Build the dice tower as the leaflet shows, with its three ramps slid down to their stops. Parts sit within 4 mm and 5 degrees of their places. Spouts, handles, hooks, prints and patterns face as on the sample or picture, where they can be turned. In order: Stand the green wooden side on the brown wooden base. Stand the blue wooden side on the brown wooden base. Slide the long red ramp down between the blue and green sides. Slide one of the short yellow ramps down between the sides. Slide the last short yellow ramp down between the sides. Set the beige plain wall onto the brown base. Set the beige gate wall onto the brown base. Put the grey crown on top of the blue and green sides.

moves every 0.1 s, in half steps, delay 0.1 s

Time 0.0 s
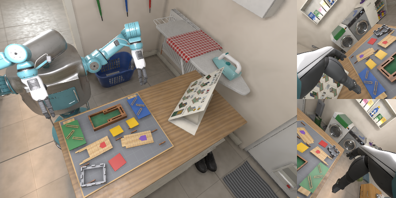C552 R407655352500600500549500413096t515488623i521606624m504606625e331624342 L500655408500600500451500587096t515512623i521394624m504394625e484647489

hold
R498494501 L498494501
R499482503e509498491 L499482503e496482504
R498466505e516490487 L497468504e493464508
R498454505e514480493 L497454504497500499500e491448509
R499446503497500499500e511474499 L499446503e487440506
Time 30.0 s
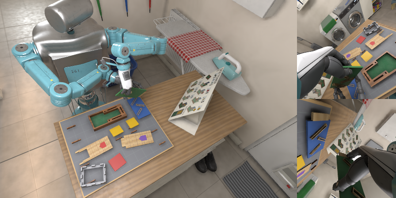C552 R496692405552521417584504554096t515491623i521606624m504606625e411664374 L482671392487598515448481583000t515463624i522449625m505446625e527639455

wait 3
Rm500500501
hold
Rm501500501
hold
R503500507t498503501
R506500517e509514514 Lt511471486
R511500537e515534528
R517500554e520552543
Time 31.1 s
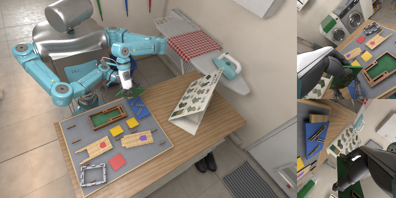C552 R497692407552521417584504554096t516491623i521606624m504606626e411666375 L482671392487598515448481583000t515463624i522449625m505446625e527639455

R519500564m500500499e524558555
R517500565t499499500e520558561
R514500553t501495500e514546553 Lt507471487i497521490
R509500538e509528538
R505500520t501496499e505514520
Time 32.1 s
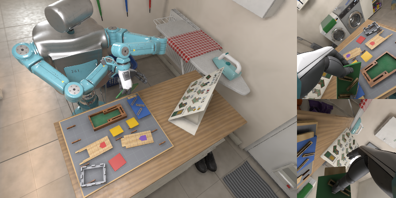C552 R501692424552521417584504554096t515487623i521606624m504606625e417681391 L482671392487598515448481583000t520461624i520446626m503449624e527639455

L503498496
L507498492t502473487
L513498485498500501500
L521496479496500502500t501473487
L524492476492502506500
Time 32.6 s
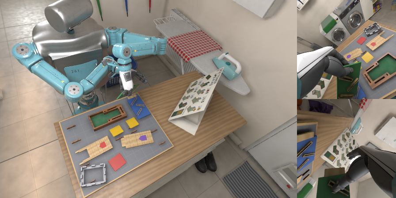C552 R501692424552521417584504554096t515488623i521606624m504606625e417681391 L484671390486598514448481583000t520461624i520446626m505449624e527639455

R499500498 L523488478488504512500
R497496488501500497500e491510491 L520486482482504517500t500474488i500523489m500505498
R493492477504500494500e480524485 L517484483476504520500
R488490461506500493500e466540479 L513482485475506523500
R484484448508502489500e458540471 L514482487475506523500
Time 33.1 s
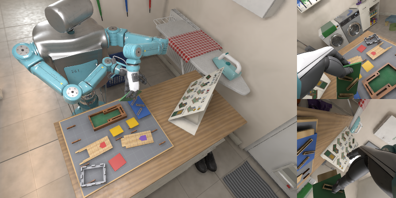C552 R500691421553522418584501554096t515488623i521606624m504606625e415683389 L489667384473596499453487587000t519461624i520446626m504449625e530643461

R481480440509502487500e455528461 L514484487477506522500t499474487
R476478440512500483500e454514453 L512486488478504519500
R471476443515502480500e454500449 L509488491483502515500
R466472445518502476500e453500451 L505492496487502510500
R466470452519502474500e451508461 L501496497494502507500
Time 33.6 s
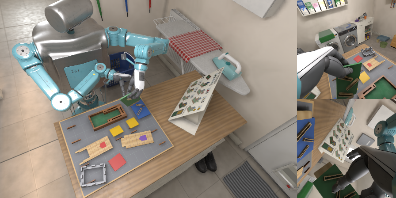C552 R494685406555523420584482552096t515488623i521606624m504606625e403689379 L491663380457589483458497591000t518461624i520446626m504448625e533649471

R469472457518502476500
R474478468513502481500 L502498499500500500500
R482486480509502487500 Lt499474488
R492494488
R498496496501500497500 L500500500
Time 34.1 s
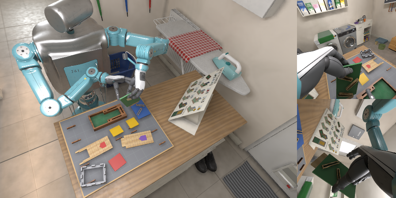C552 R487680397558524422579462548096t515488623i521606624m504606625e392692371 L491663380455587482459497591000t518462624i520446626m504448625e533650472

hold
Lt498474488
hold
hold
hold
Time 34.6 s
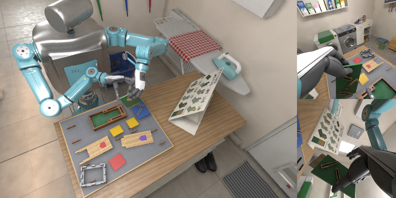C552 R487679397558523422579461548096t515488623i521606624m504606625e392692371 L491663380455587482459497591000t516461624i520447626m504447625e533650472

R505502496499504503500
R511504490499508503500
R519504484497512504500
R523506478496516506500
R523508474496514506500e523480502
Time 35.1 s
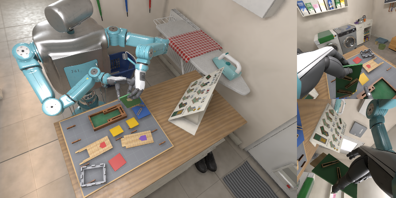C552 R490680394552523418583464543096t515488623i521606624m504606625e394692373 L491663380455587482459497591000t516461624i520447626m504447626e533650472

R520508473495510504500e515478495
R518506476e506486495
R511504481 Lt498474488m501508496
R507504488
R503502492
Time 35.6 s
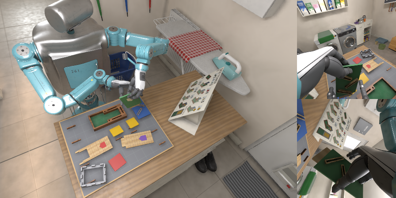C552 R494682388546523414586467538096t515488623i521606624m504606625e397689373 L491663380455587482459497591000t515461624i520447626m505447626e533650472

hold
R500500500
hold
hold
Rt500505501i500495501m500494500
hold
